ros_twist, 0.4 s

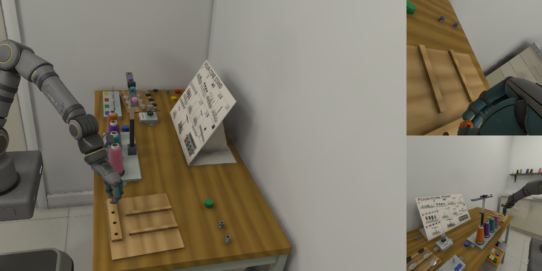R 422 -206 72, 1 -2 -100, 55 -83 2, 9, tips 12 28 104, 18 49 105, 3 50 105. Base. Camera 414 -1036 780, 25 82 -51, 97 -24 10

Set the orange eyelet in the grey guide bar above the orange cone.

twist: {linear: {x: -0.002, y: 0.001, z: 0.240}, angular: {x: -0.01, y: -0.01, z: 0.49}}
gripper: {position: 0.000}
thumb: {thumb_x: 0.000, thumb_y: 0.000, thumb_z: 0.000}
index: {index_x: 0.000, index_y: 0.000, index_z: 0.000}
middle: {middle_x: 0.000, middle_y: 0.000, middle_z: 0.000}
cmd_vel: {linear: {x: 0.000, y: 0.000}, angular: {z: 0.000}}
